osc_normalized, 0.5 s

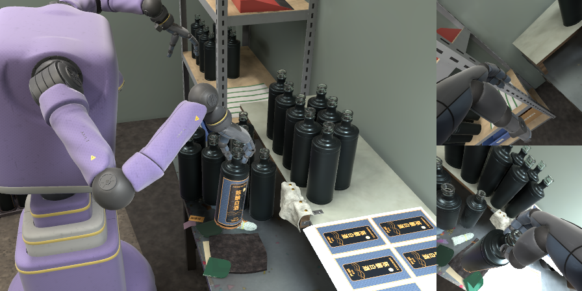R 493 -400 322, -11 0 -99, 99 0 -11, 20, tips 19 32 102, 26 68 107, 7 68 107. L 490 303 334, 1 1 -100, -100 0 -1, 83, tips 17 11 104, 26 -92 107, 7 -92 107. Camera 207 -1430 1029, 20 82 -53, 97 -24 0

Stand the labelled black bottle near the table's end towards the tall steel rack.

[-0.004, 0.049, 0.431, 0.001, -0.060, 0.000, 0.87, 0.000, 0.000, 0.000, 0.000, 0.000, 0.000, 0.000, 0.000, 0.000, 0.000, 0.000, 0.000, 0.000, 0.000, 0.000, -1.00, 0.000, 0.000, 0.000, 0.000, 0.000, 0.000, 0.000, 0.000, 0.000]
